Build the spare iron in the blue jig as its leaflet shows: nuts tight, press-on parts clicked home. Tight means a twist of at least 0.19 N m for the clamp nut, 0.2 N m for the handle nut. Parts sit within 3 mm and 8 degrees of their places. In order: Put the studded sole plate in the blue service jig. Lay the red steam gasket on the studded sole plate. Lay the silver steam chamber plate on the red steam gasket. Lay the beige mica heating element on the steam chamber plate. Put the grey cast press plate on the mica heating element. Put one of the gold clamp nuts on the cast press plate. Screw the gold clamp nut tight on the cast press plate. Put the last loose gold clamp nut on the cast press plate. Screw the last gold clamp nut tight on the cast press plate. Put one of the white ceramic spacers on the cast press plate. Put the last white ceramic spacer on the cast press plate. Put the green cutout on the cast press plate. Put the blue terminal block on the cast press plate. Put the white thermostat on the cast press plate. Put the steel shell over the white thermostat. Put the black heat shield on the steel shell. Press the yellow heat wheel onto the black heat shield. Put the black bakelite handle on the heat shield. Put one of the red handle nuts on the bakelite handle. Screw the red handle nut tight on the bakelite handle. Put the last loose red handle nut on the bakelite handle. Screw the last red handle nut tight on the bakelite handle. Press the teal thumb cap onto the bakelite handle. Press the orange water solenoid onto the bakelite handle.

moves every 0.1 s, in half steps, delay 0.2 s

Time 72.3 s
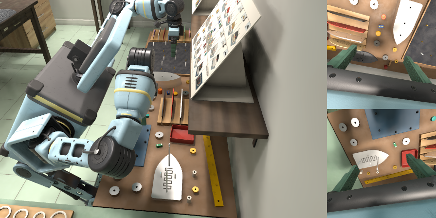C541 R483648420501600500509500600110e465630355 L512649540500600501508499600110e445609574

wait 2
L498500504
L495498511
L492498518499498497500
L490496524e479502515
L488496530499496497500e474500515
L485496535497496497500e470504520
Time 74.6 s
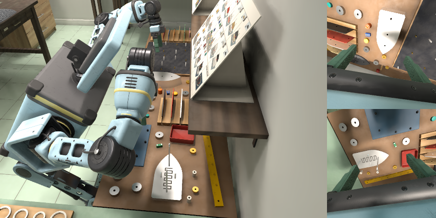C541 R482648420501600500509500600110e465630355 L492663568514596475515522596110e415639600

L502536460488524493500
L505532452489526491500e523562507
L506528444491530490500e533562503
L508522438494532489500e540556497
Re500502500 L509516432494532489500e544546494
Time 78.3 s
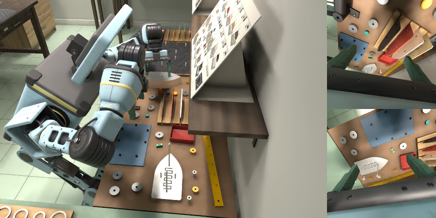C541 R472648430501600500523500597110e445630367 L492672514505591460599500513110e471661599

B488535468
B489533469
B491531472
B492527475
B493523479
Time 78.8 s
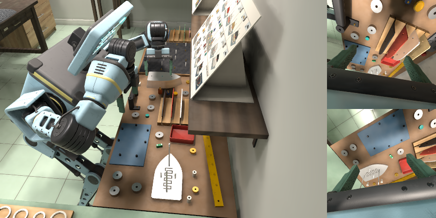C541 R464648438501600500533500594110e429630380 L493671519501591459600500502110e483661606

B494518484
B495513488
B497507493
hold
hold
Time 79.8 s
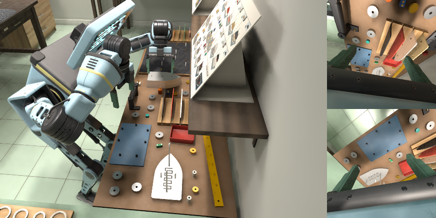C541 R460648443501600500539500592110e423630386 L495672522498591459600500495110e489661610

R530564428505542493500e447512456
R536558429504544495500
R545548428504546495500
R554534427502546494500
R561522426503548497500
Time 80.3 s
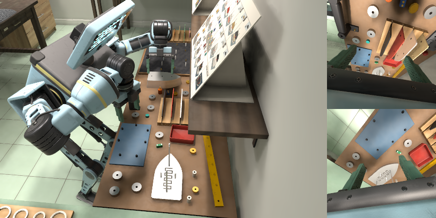C541 R468662427505600502567496574078e412635376 L495672522498591459600500495110e489661610

R567518428503548499500
R571520434502548501500e520504510
R572526441501548503500e529500519
R569540449501546503500
R562558455500542504500
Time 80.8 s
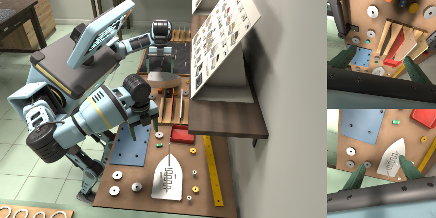C541 R487669406506600502594493532078e416638378 L495672522498591459600500495110e489661610

R553572461498538504500
R545582469498534506500
R538586477498530506500
R532584481498526504500
R518552488499516502500
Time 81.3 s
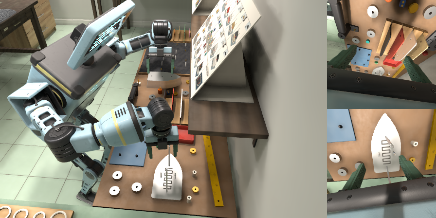C541 R501689396501600500600499498078e425646382 L495672522498591459600500495110e489661609

R506516496
hold
hold
R500522500
R498542499
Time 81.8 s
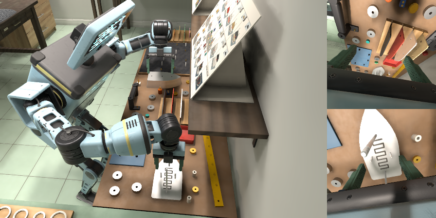C541 R503695394500600500600500490078e427650383 L495672522498591459600500495110e489661609

R496552498
R496546498
R498528499
hold
R500500500
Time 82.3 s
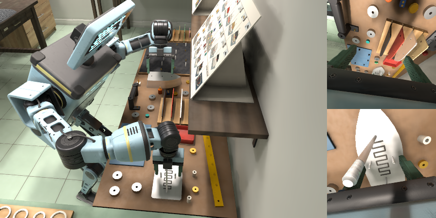C541 R503706394500600500600500491078e426655382 L495672522498591459600500495110e489661610

R500500500500500500460
R500500500500500500460
R500500500500500500460
R500500500500500500460
R500500500500500500490
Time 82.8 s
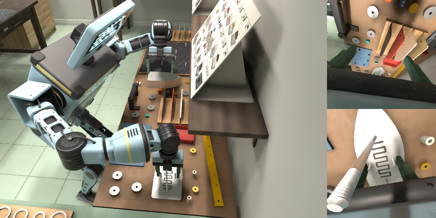C541 R503706394500600500600500491061e426655382 L495672522498591459600500495110e489661609

R500500500500500500490
R500500500500500500490
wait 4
R500476500500506500500
R499454502500518500500
R498448504500538500500
R494458508500552500500e497472503
R490470513498560499500 Le500500500
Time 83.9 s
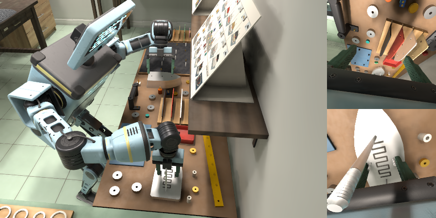C541 R502700394500600500597500475061e426652382 L495672522498591459600500495110e489661609

R488476519498560499500
R482486523500560500500e488488493
R482478523501560498500e484480491
R478482528500562500500e488486493
R474486530499562502500e490494494
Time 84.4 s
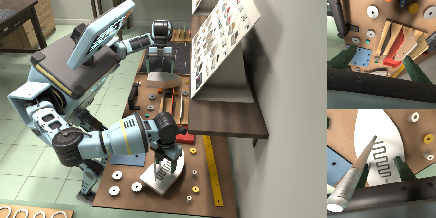C541 R499696398501600500572499431061e424648381 L495671522498591459600500495110e489661610

R476482531500562500500e487484495
R473482532500562500500
R473482534500560500500
R472482536500560500500
R472484536500562500500
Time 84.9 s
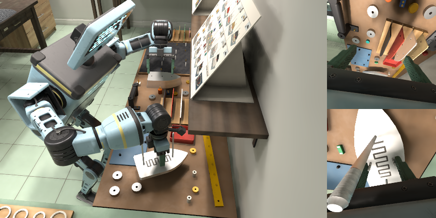C541 R493693407500600500521499402061e421645379 L495672522498591459600500495110e489662609

R473482534500562500500
R473482534502560501500
R473482534502562501500e495480502
R473482532499562502500e493480501
R474482530499560502500e495482502
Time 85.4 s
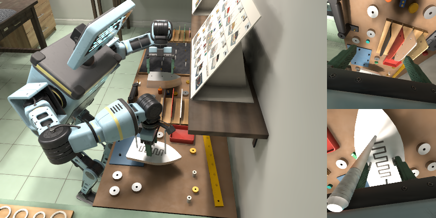C541 R485690416501600500463500407061e418641378 L495672522498591459600500495110e489661609

R477484529500560500500e496478505
R479482528500562500500e494478504
R478482526500562500500e496480505
R478484526500562500500e494480504
R481484525500562500500e496482505
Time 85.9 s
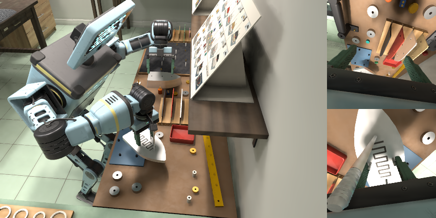C541 R479686424501600500417500444061e417636379 L495672522498591459600500495110e489661610

R484484522500560500500e499480508
R484484522499560502500e497478507
R484486517499558502500e497480507
R489490511500536500500e495488502
Re497494501
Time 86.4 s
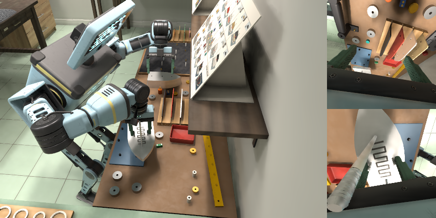C541 R474684431500600499400500499061e416631381 L495672522498591459600500495110e489661610

hold
hold
R477524529
R453554556
R443570565
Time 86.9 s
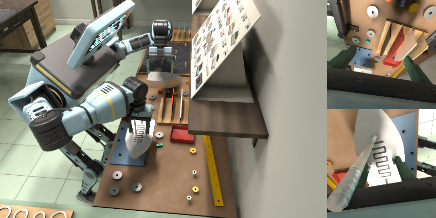C541 R473684432501600499400501510061e416631381 L495672522498591459600500495110e489661610

R451564555e518512508
R471538533e514506508
Re505500504
R499494502502500501500
R500494500
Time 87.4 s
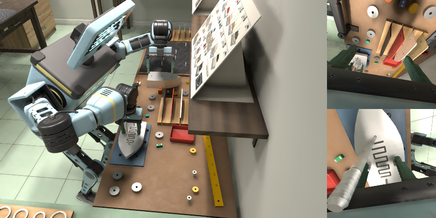C541 R462700445501600499400501509061e420634382 L495672522498591459600500495110e489661610

R500496500
R503502499
R503508499
R501512498
R500512500
